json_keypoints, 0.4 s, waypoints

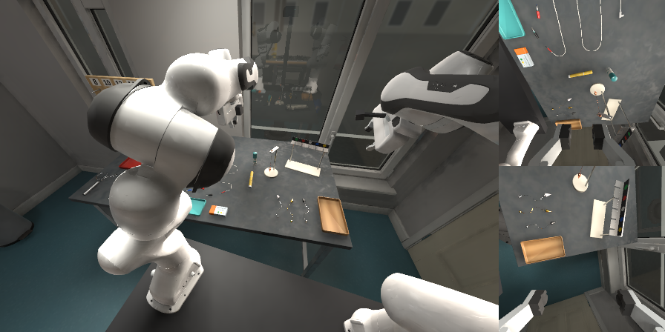R 536 -241 392, 27 27 -92, 96 -3 27, 80. L 569 302 347, -1 -15 -99, 100 -3 -1, 24. Camera -84 25 721, 71 22 -67, 29 -96 0
{"right": {"points": [503.7, -273.4, 503.2, 487.4, -239.1, 378.9, 583.7, -242.4, 405.5]}, "left": {"points": [570.4, 319.9, 465.5, 590.5, 301.5, 346.6, 546.6, 303.0, 347.1]}}

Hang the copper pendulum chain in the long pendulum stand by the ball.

{"right": {"points": [503.9, -274.0, 503.0, 487.5, -239.6, 378.7, 583.8, -242.9, 405.3]}, "left": {"points": [569.3, 225.9, 443.2, 589.8, 217.0, 323.3, 556.8, 245.9, 323.5]}}
